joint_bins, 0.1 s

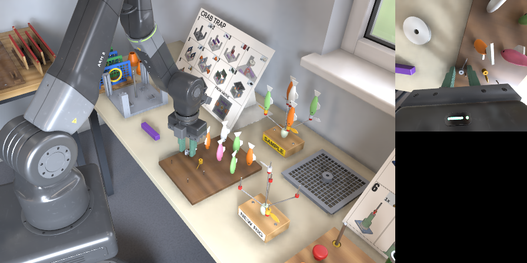R joints -31 49 105 0 25 -2, 439 153 795, 0 0 -100, 55 -83 0, 29. Torso joints 468. Base. Camera 168 -626 1548, 28 72 -64, 93 -36 1

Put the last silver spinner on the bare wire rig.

129 128 128 130 127 123 54 128 128 128 128
